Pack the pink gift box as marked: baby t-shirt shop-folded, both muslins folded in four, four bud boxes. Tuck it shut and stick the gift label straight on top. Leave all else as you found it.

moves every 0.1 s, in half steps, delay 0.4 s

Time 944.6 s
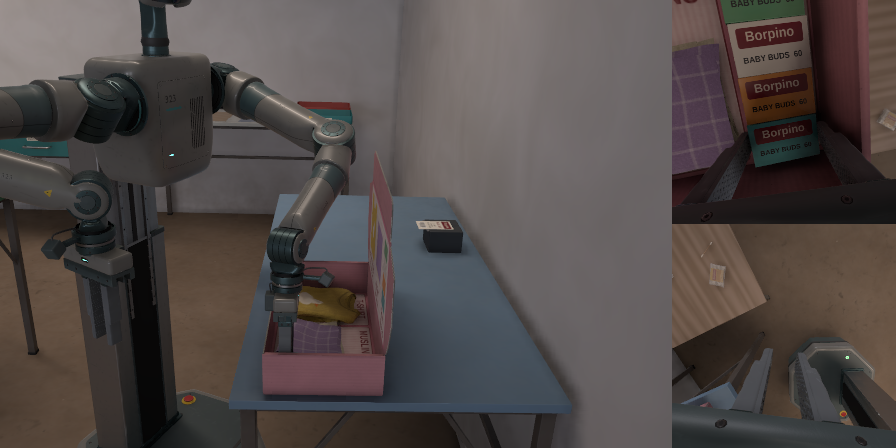C520 R405649485500600501416500554030e327550471 L482689526500599486502486401085e504584608

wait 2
L498490503
L498482506
L498464509
L499450512e513460503
L499434514
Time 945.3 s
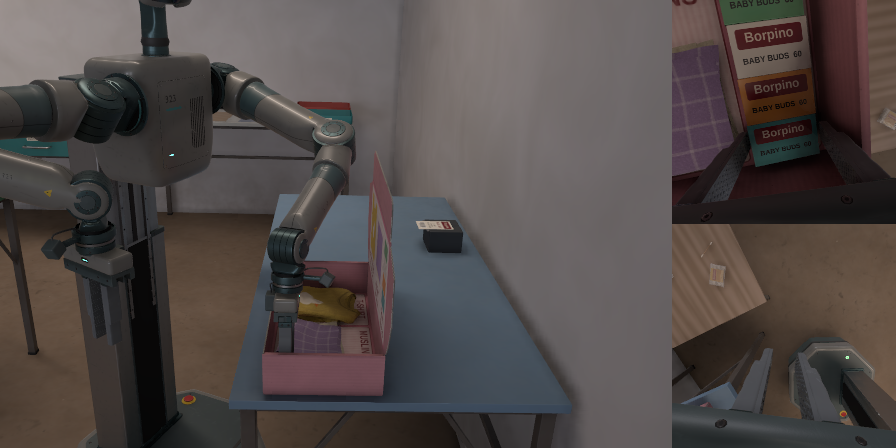C520 R405649485500600501416500554030e327550471 L482689526500599487501487401091e504585609

L498424516
L500418520500498500500
L501416521503496500497
L500416523507494501500
L503418525510490500500
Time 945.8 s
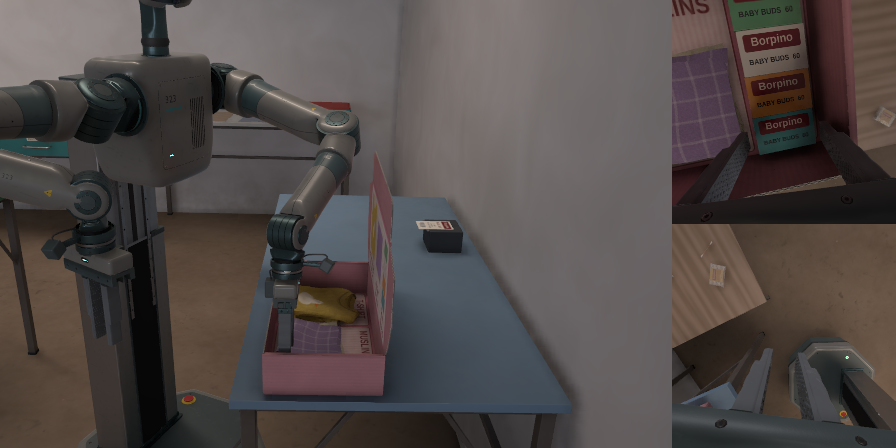C520 R405649485500600501416500554030e327550471 L482680527500599486501486401091e507579610

L503422525512490501500e504446501
L503432522512490501497
L501448518509492502500
L502464514506494499500
L500480510
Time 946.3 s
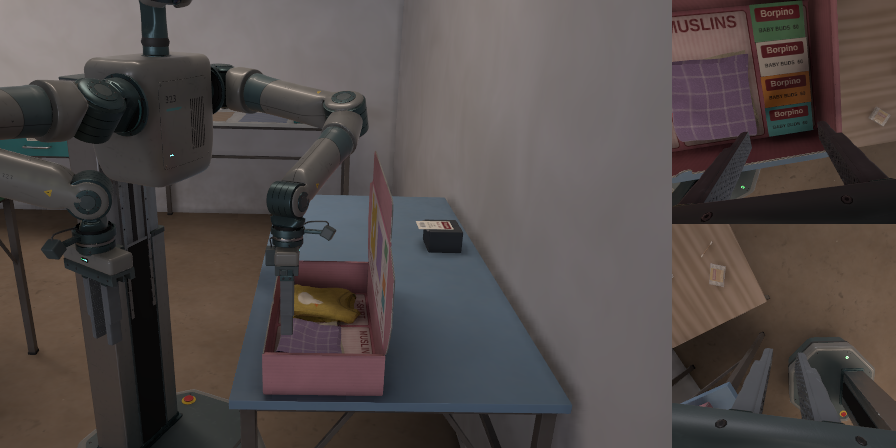C520 R405649485500600501416500554030e327550471 L482663531501599490505490401088e511567612

hold
hold
hold
hold
B498495504
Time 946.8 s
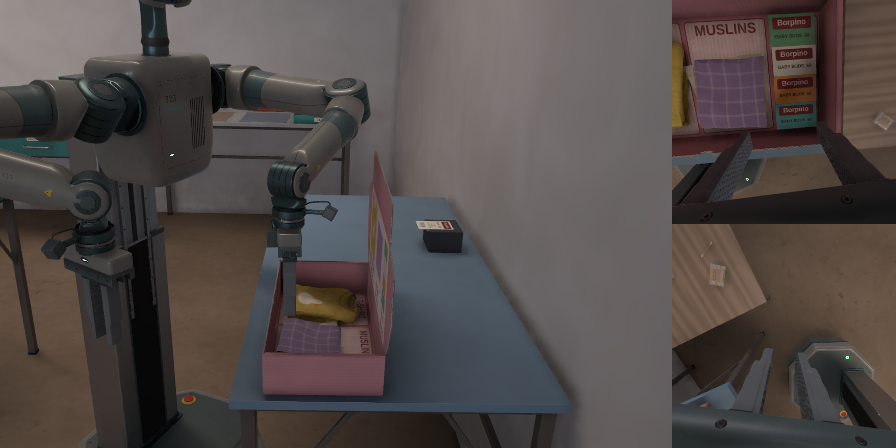C520 R405649485500600501416500554030e327550471 L483655534501600494510494401085e512559613

B495486512
B491476521
B487467528
B484458534
B482451540
B481446545
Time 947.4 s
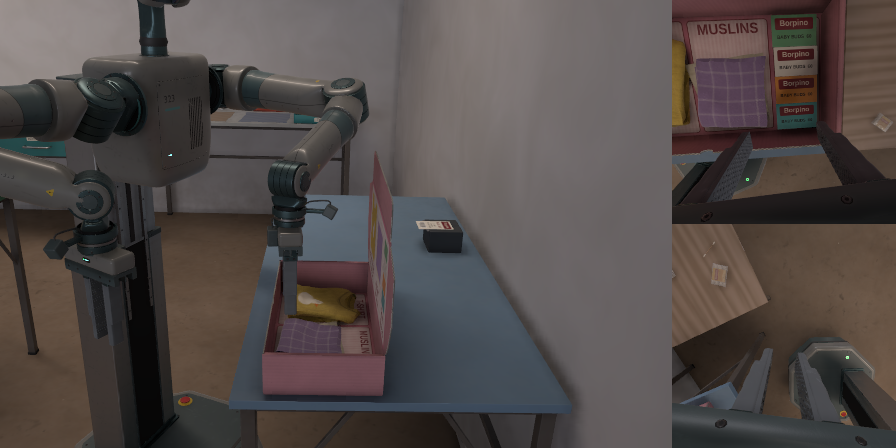C520 R407648484500600500415500552030e327550469 L483654534501600494512494401085e510559613

B480443548
B480442550
B480443549
B481444547
B482448544
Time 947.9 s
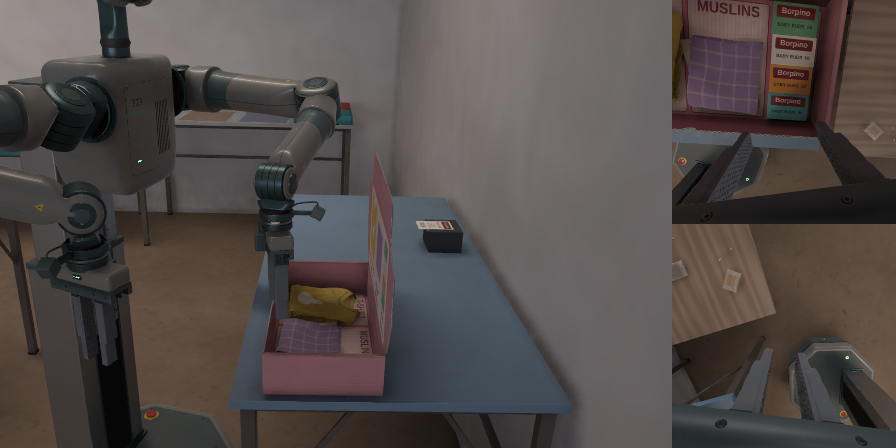C520 R409649467500600501408500540030e333550444 L477654528502600495526495404085e494559611

B484454539
B486461533
B488469526
B492479519
B496489510
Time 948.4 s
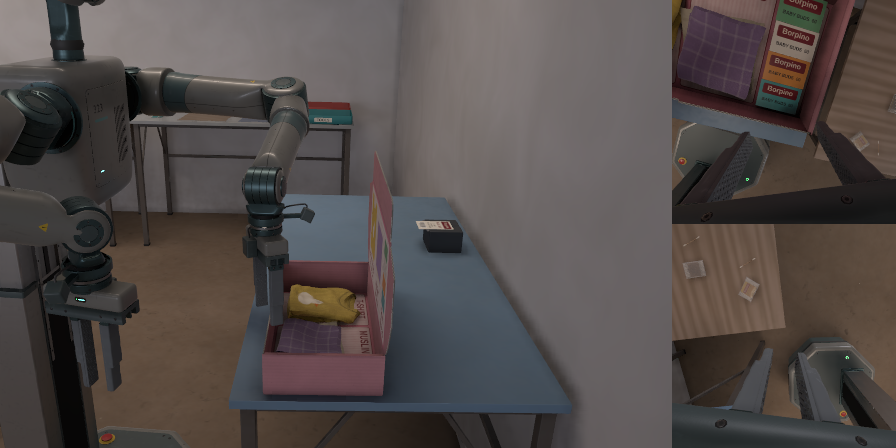C520 R417649450500600501403500523030e346550413 L473655522503600495543495410085e475559607

hold
hold
hold
hold
hold
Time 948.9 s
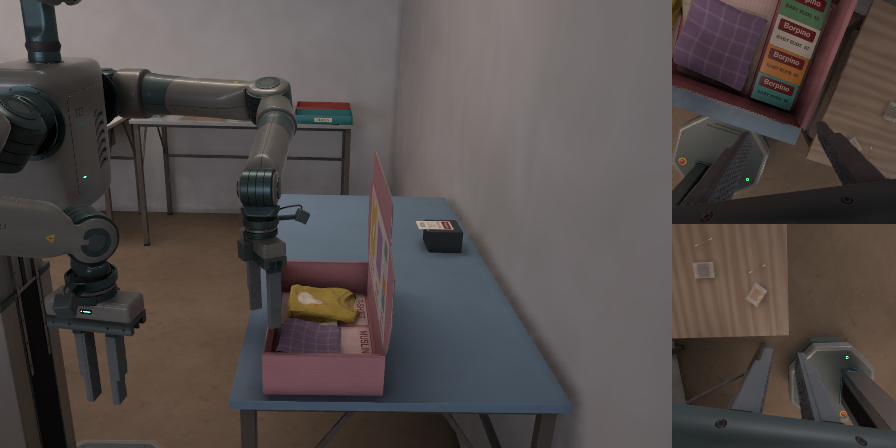C520 R421649443500600501401500516030e355550399 L472655519503600496549495413085e466559604

hold
hold
hold
hold
R502496504 L499496512499498502500
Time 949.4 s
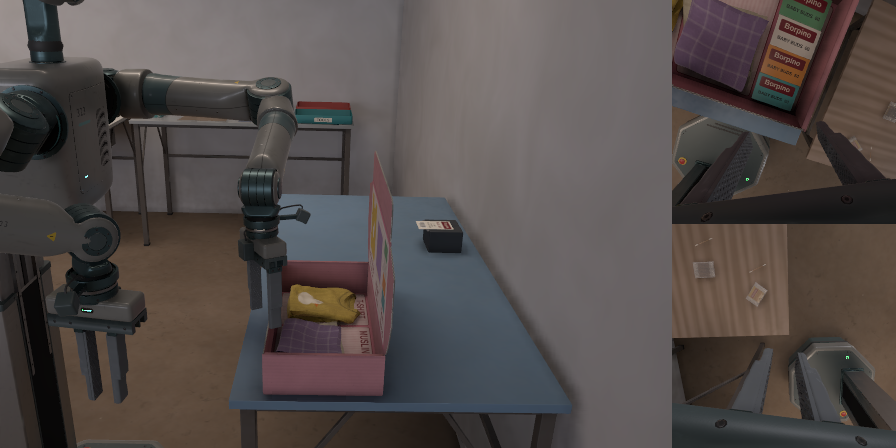C520 R421649443500600501401500516030e355550399 L472655519503600495549495413085e466559603

R508494506503500500500 L500496523497496500497
R521490512506498499500 L505494549495492504500
R535486517506498499503 L509490573494486505497
R548482522508498499500 L512486598491482505500
R556478526510496500500 L514484612489478507497e508490627
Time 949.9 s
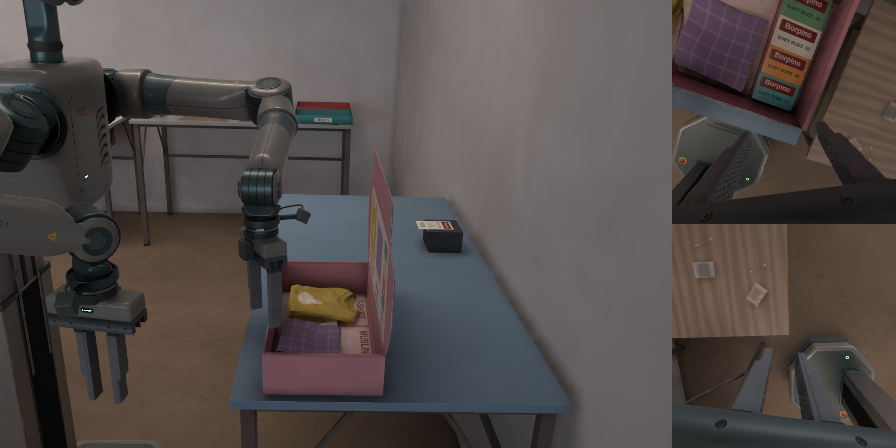C520 R421648443500600501401500516030e355550399 L472654520503600495550495413083e466559603

R560476527511496499500 L515482621488478509500
R562476528511496499500 L516480623488478509500
R565476527511498499500 L516478623488478509500
R566474526511498499500e538526499 L516476623488476509497e477494641
R568472527511496499500e556538503 L516476623488476509500e469492638
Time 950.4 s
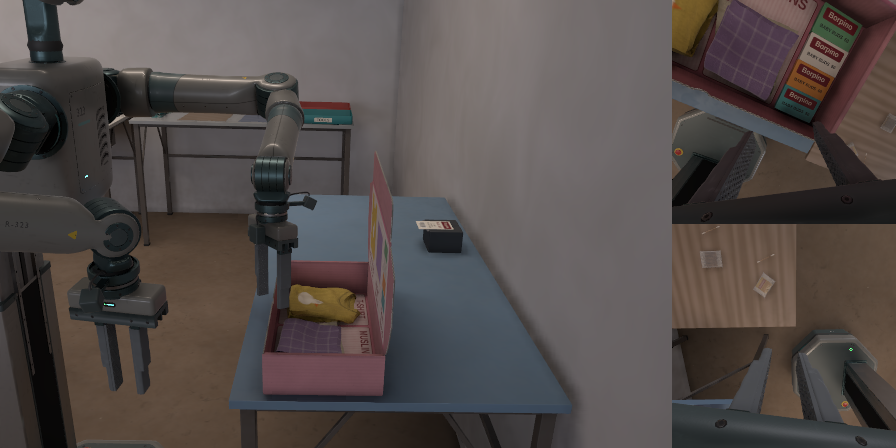C520 R430646447500600506401499514033e360554398 L475652536500599489559491420076e468558621

R569472528511496499503 L516474623488476509497e463494633
R569472528511496499500 L516474623490478510500e454496634
R571470530511496499500 L520472622488478509497e448498629
R571470530512496497500 L518470620488478509500e443500623
R571468530512496497504 L520468622488478509500e438498616
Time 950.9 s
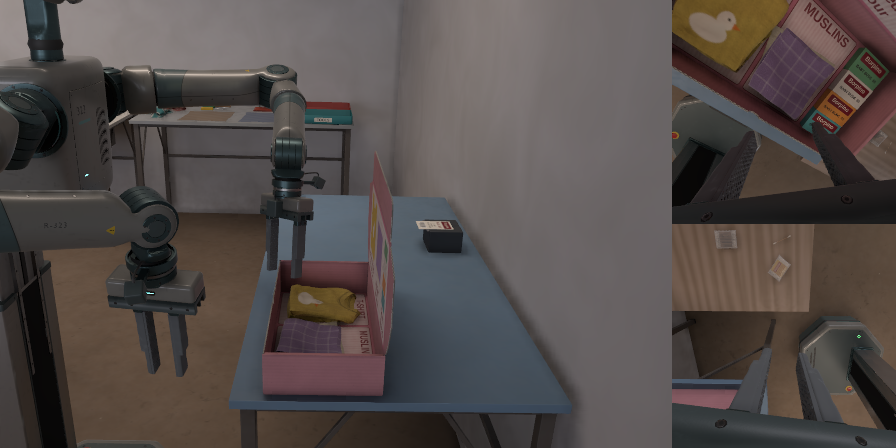C520 R443641452501599515401499512033e370559398 L478648562497598480572488432070e465556652

R572468528512498497500 L518466620490478510500
R572468528513496500500 L518466620490478510497
R575466528513496500500 L521462620488478509500
R576466529511496499503 L521462620489478507500e430496587
R578464530512498497500 L524460620489478507500
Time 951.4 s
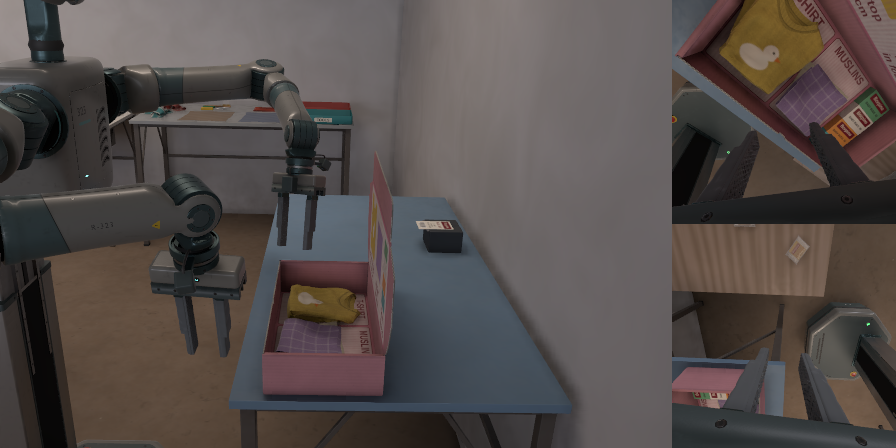C520 R459635458501597524400499509040e382566400 L483642587495596471583488445067e454556679

R578464530512498497500 L522458618489480507497
R581466530512496497500 L523458617488478509500
R584464532513496500503 L527456615488478509497
R584462532514496498500 L531454613488478509500
R585462531514496498500 L535452611488478509497e456496534
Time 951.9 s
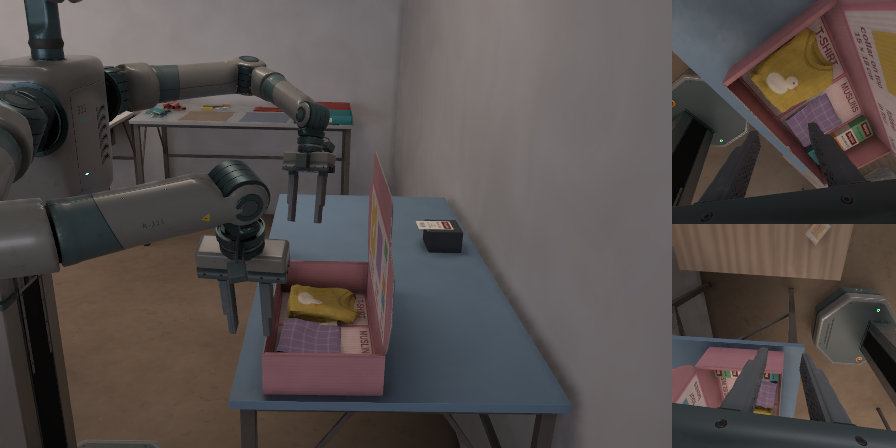C520 R475628463501595533400498506043e396570404 L487635611495593463591489460061e439555699

R581462530514496498500e579510541 L542450609489478507500e472492524
R581462530514496498503 L552448603489478507497e484490511
R585460531515496497500 L561448598489478507500
R592462531515496497500 L570452590489478507500
R603468534515496497500 L582454571489478507500
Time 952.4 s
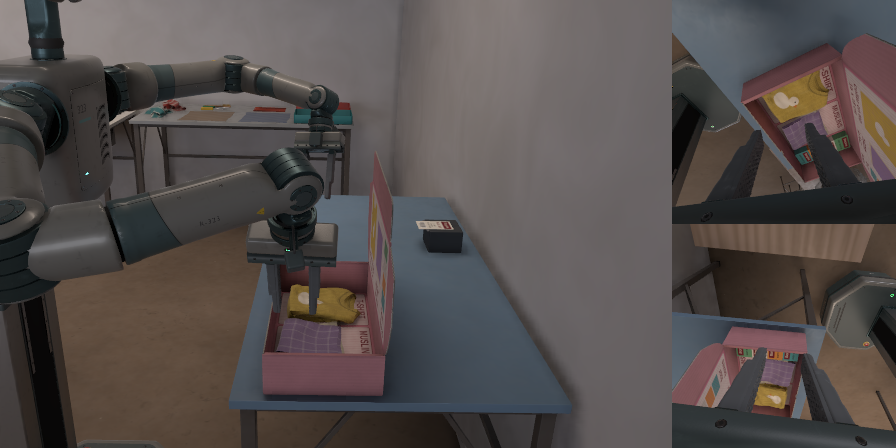C520 R492621470500591542400498503046e412574411 L494626635496589455597492476055e426556711

R610474537514496498500e602490584 L590462550489478507500
R615482538511496499500 L602470528489480507500
R615490538510498497500 L608480511494484505497
R595506544507500498500 L597498492495488504500
R572520548504500498500 L577516479
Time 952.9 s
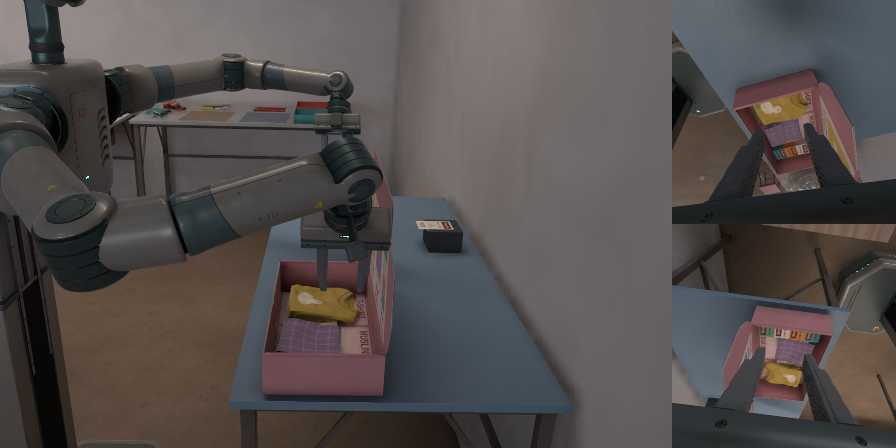C520 R511614476499586552400499500049e428575422 L508616653499585447600496492052e425554711

R541528539 L545526474499494502500
R519524528e523508536 L521526476e530512465
R503516515
L499506492
hold
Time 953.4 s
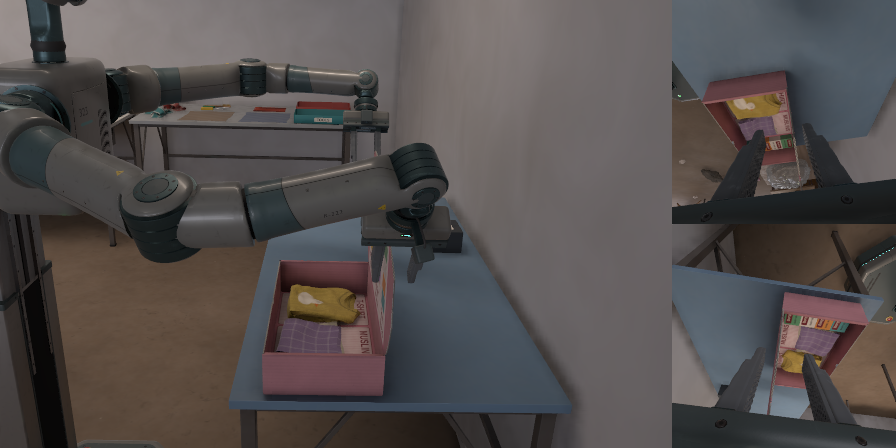C520 R532615485498582557400499498049e447573440 L528615654500582443600500501049e441556698

L497500498
hold
hold
R496502502 L496502495
R496506505500500500493 L497506490500500497497
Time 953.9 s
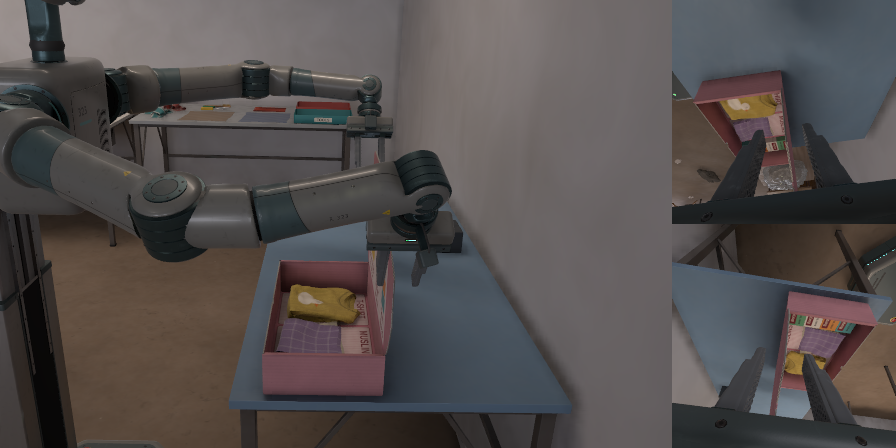C520 R534617488499582557400500498049e450574444 L530617652501582443600500502049e444557694

R494518511 L498516483
R495528516500500500492 L498528476500500500497
R494538524 L499538469500502500500
R494544528501502498493 L499546462500502500497
R494548531 L501548460
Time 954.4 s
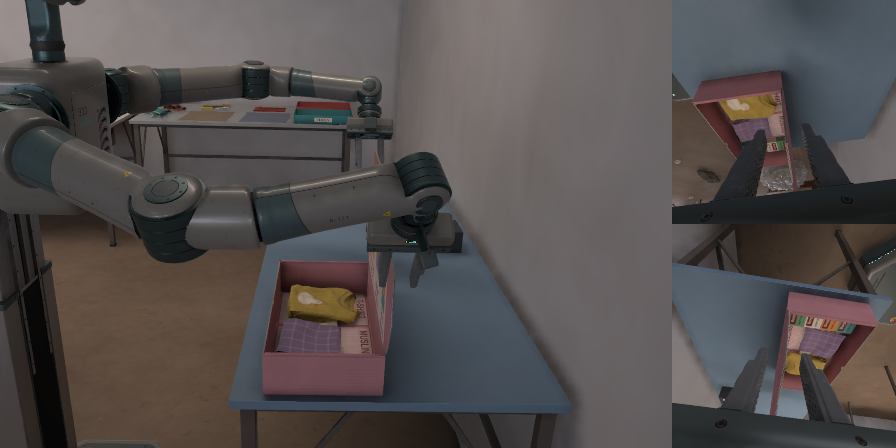C520 R534618488499582557400500498042e450574444 L530618651501582443600500502046e443557694

R494550534500502500495 L498550460500500500497
R495546532500500500500 L497546465
R495542532 L496540469500500500497e516522479
R498530526 L497532478e515516481
R497520518 L498520483500500500497e511508483
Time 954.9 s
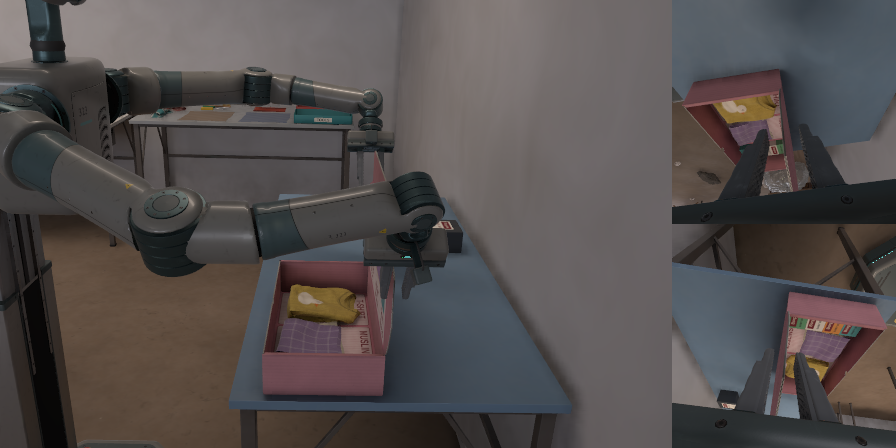C520 R533627493499582557400500499022e449579444 L531627644501582443600500501037e445562693

R497510508
R498504503500500500497 L496502495500500500497
R497500500500500500497
R497498500 L497498500500500500497
L497498500
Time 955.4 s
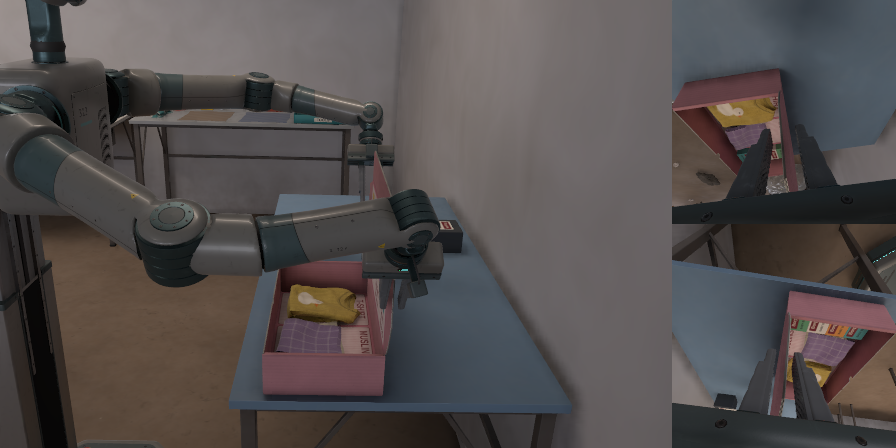C520 R533635499499582557400500498022e449584446 L531635639501582443600500501031e446565691

L497498500500500500497
hold
hold
hold
hold
